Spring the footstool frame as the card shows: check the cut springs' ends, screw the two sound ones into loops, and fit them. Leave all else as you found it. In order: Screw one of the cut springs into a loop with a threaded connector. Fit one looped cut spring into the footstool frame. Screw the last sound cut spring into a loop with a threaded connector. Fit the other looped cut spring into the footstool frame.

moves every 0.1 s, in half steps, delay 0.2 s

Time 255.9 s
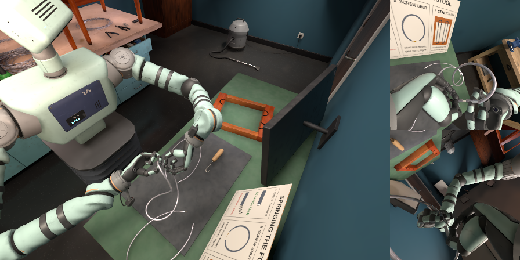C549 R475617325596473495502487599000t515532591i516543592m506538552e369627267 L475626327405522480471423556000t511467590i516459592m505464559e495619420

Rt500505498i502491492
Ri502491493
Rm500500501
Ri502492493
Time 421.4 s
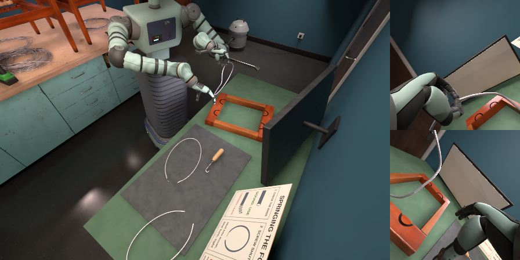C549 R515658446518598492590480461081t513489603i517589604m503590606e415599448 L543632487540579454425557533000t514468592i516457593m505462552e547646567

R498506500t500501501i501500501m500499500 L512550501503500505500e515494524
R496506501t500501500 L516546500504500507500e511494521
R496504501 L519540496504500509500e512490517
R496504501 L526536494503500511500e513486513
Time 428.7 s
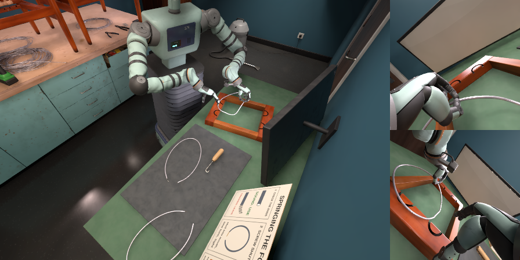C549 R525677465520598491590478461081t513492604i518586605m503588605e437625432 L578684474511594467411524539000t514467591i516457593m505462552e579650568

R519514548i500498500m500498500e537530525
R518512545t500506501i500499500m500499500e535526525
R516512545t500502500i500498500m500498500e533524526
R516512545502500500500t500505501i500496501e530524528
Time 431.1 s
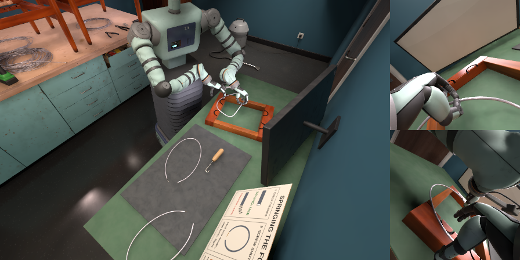C549 R538687493520598491590478461072t513497605i518582605m503582605e459642450 L574686470511594467411524538000t514467591i516457593m505462552e576653563

R506522518497500495500
R503516511t500505501i500497501m500498500
R501512502t500501500i500498500
R500512500502500500500t500505501i500496501
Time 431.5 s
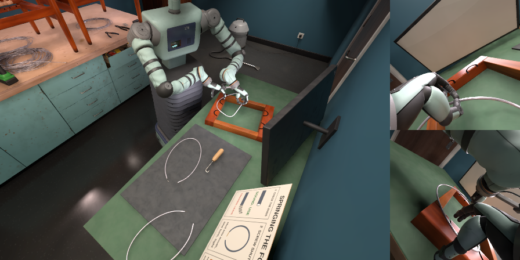C549 R540692496523597490589475461073t513496605i518582605m503582605e460645453 L574686470511594467411524538000t514467591i516457593m505462552e576653563

R500508500501500502500t500516501i500489501m500495500e507494498
R498504500t500499499i500501500m500499500
Rt500503500i500498500m500497500
Rt500491498i500505499m500501500
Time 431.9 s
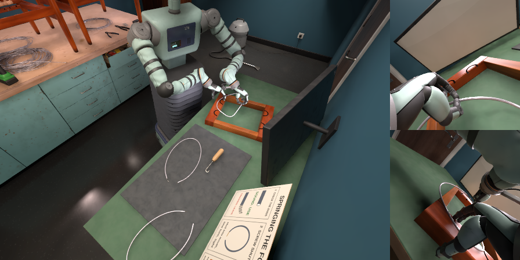C549 R540694496522597490589476461058t513507606i518575606m504580605e461645454 L574686470511594467411524538000t514467591i516457593m505462552e576653563

Rt500495499i500504499
Rt500496499m500499500 L500496500
R500498500i500501500 L511496498
Rm500499500 L523498497
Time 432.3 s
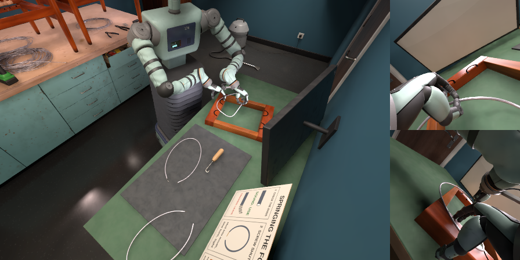C549 R540694496522597490589476461069t513499605i518580605m504581605e460646454 L574686470511594467411524538000t514467591i516457593m505462552e576653563

Ri500498500 L530498497e518480500
R500498500500500498500t500501500m500499501 L530496497
Rt500505500m500498500 L530496497
Rt500510501i500496501m500496501 L528496496
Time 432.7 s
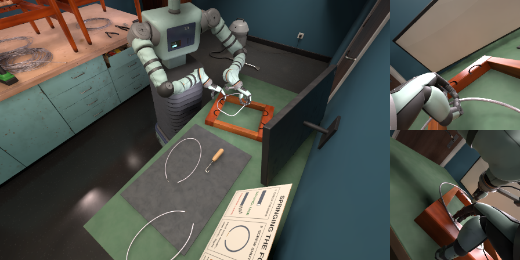C549 R540694496522597490589476461068t513499604i518579606m504580605e461645454 L579686469511594467411524538000t514467591i516457593m505462552e578651563

R498498500t500501500i500499500m500499500 L528496496
R500498500t500499500i500501500 L530496497
Rt500496499i500500499m500498500 L530496497
R498498500499500498500 L526496496
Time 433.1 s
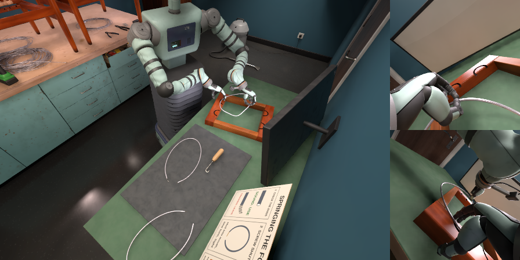C549 R541694496523597490589475461061t513505605i517577606m504579605e460645454 L586686468511594467411524538000t514467591i516457593m505462552e581648564

L515494497
Rt500499500
L498496501
hold
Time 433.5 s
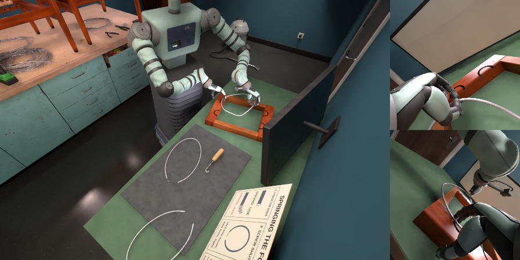C549 R541694495524597489589474461063t513502604i518578605m504577605e460646454 L591686468511594467411524538000t514467591i516457593m505462552e583645564

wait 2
R498500500i500499501
L496498499
hold
L498496500
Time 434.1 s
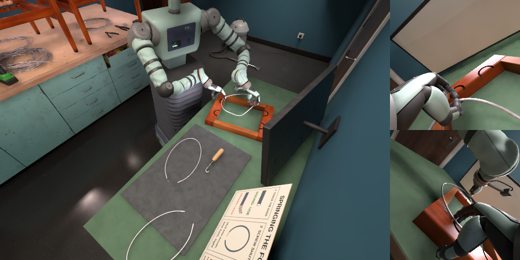C549 R541694495524596489588474462064t513501604i518578605m504577605e460646454 L591686468511594467411524538000t514467591i516457593m505462552e583645564

Ri501499500m499499501
hold
hold
hold
R496500499 L484496506
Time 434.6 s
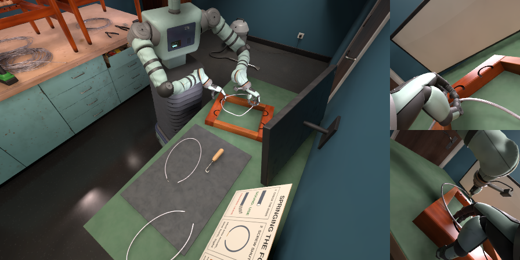C549 R541694496524596489588474462064t513501604i518577606m503577605e460646454 L591686467511594467411524538000t514467591i516457593m505462552e583646564

R494498501 L470498511e497506505
R491498502i499500499 L466496514
R491498502 L466496514
R491498502 L466498514
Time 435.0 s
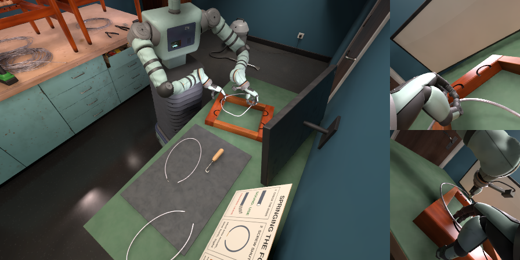C549 R541694496524596489589474462064t513501604i518577606m503578606e460646454 L588686469511594467411524538000t514467591i516457593m505462552e582646564

R493498502i500501500 L468498515
R499498504m501498499 L479496509
R504498507
R508498508
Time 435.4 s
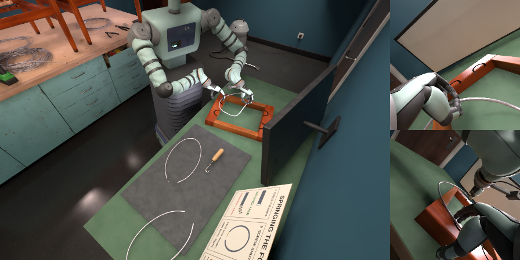C549 R539694496524597489588474462064t513501604i518577605m503578606e459646454 L581686472511594467411524538000t514467591i516457593m505462552e580650566

R511496507
R508498510m500501500
R503500511 L500498500
L509498496
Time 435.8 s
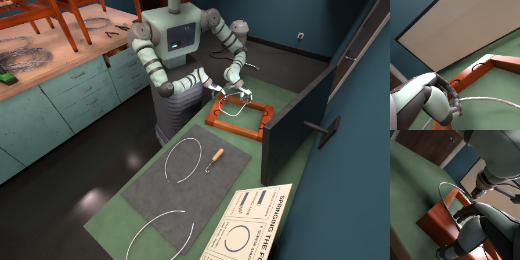C549 R541694497524597489589474461064t513501604i518578605m504577605e461647455 L580686472511594467411524538000t514467591i516457593m505462552e579650566

R499498504 L520496493
R500498502m500500501 L525496492
L525496492e512482493
L525496490
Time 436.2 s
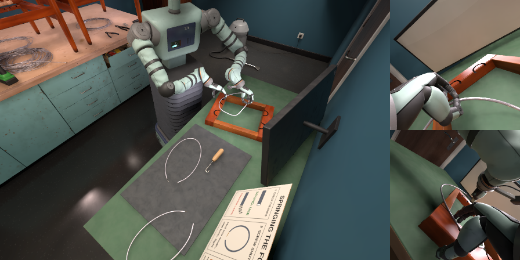C549 R542695499524597489589474461065t513501604i518578605m503578605e462647457 L583686471511594467411524538000t514467591i516457593m505462552e580649566

L525496490
R498498500502500500500 L525496492
Ri500499501 L523494491
L512496495
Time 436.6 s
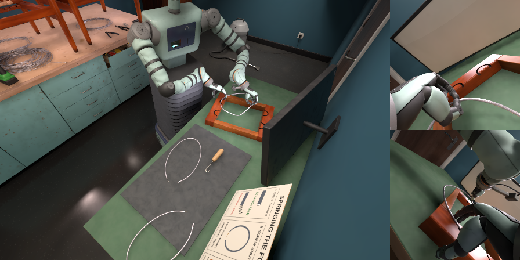C549 R542695499524597490589474461065t513501604i518578605m503578606e462647457 L589686469511594467411524538000t514467591i516457593m505462552e582646565

hold
L498496501
hold
Rm500499500 L502496500
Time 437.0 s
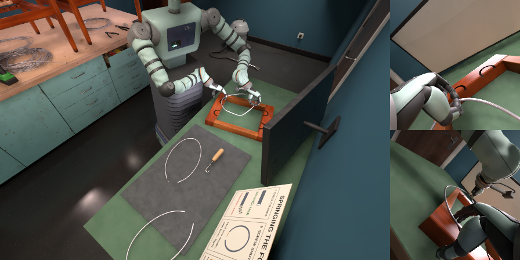C549 R542695499524597490589475461065t513501604i518578606m503578606e462647457 L593686468511594467411524538000t514467591i516457593m505462552e583644564

R496498501498500500500i500498500 L515498496
Rt500501501 L527498490
R496498499499500498500t500504501i500499500 L534498488
Rt500509500i500496500m500498499 L534496488
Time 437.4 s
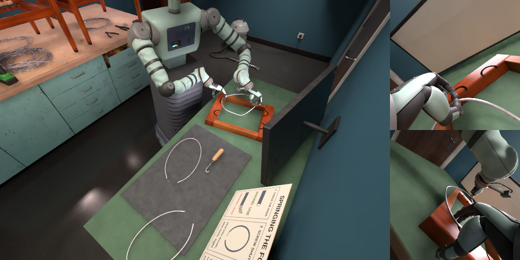C549 R542695499524597490589474461065t513501604i518579606m503577606e462647457 L595687467511594467411524538000t514467591i516457593m505462552e584644564

R494496492499500498500t501516500i500491501m500495500 L523496491
R491496486t501517499i500489501m500495500 L512498493
R490498483t500493500i500499500m499500500e494488482 L508498494e504492491
R488498481i500502499m498502500 L506498493
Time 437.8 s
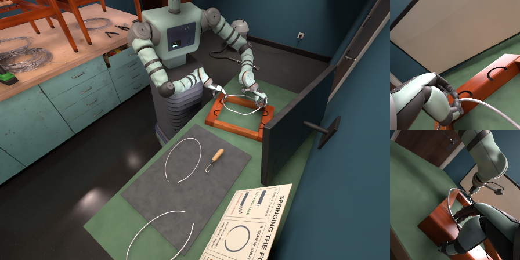C549 R542695498525596489588472462051t513512605i518575606m505575605e461647456 L602687465511594467411524538000t514467591i516457593m505462552e585642562

R488500481500500500500i500503499m498503500 L508500494
R491498479t500495499 L508498494
R491498479m497502500 L508498494
R492498482i500498500m498501500 L508500494
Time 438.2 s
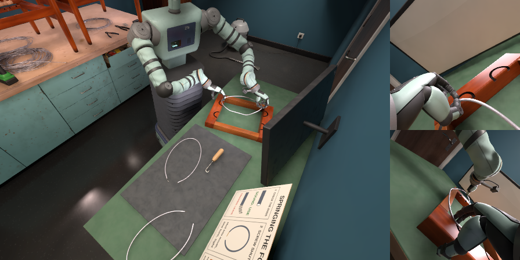C549 R540695494526596489588472462060t513503605i518577605m505575605e459645453 L604687463511594467411524538000t514467591i516457593m505462552e586641561

R495500488i500497500m498500500 L510502494
R498500493t500501500 L514504495
Ri500497500m498499500 L512504495
Ri500496500 L512504495
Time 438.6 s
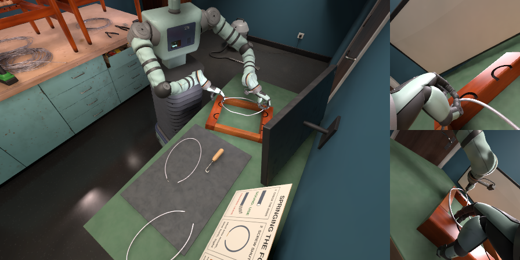C549 R539695491526596489588472462060t513503604i518577605m505575605e457644451 L607689462511594467411524538000t514467591i516457593m505462552e585640559

Rm498499501 L510506494
L507508496
Ri500496501 L505506495
L507506496
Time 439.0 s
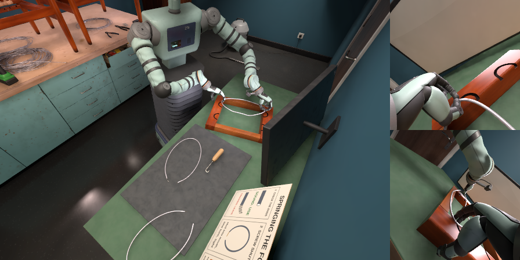C549 R540695491526596489588472462059t513504604i517576605m504575605e458644451 L609691461511594467411524538000t514467591i516457593m505462552e585640558

Ri501496501m497500501
Ri501495500
Rm497500500
hold
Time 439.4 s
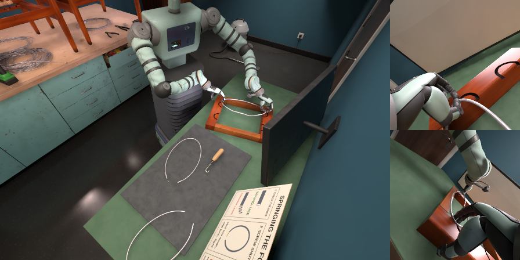C549 R540695491526596489588472462059t513504604i518576606m504574605e458644451 L610692460511594467411524538000t514467591i516457593m505462552e585641557

hold
R495496497500492500500t500499500i501497500m497501500
R493490496501486502500
R492492492501490502500m498502500 L496496499500498500500
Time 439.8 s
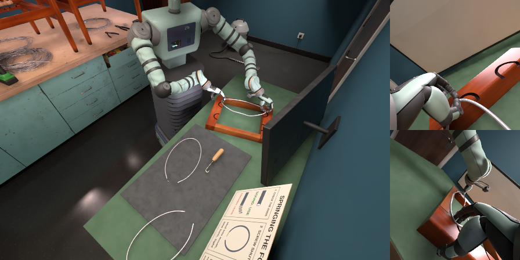C549 R539694491526596489589472465058t513504604i518575605m503574605e457643450 L611692460511594467411524538000t514467591i516457593m505462552e585641557

R493494488 L495496497500496500500
R491496486 L495496497500496498500
R491498486i500497500m501500500 L495494497500496498500
R491498486m502499500e495488488 L495496497500494500500
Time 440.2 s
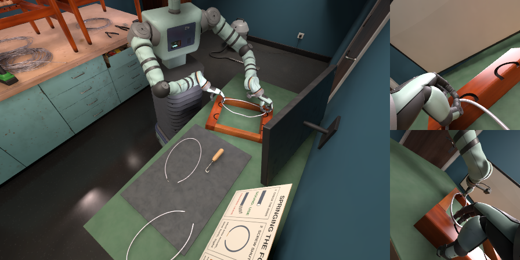C549 R538694489526596491591473469060t513503604i519575605m501576605e456640447 L610692459512594467410524536000t514467591i516457593m505462552e584641556

R491496486i499497500e495488488 L495496495
R493496486e492490490 L497496495500496500500
R493498486t500501500m501500500e494492490 L497496497500494500500
R493502488m500499500e494496492 L496496499
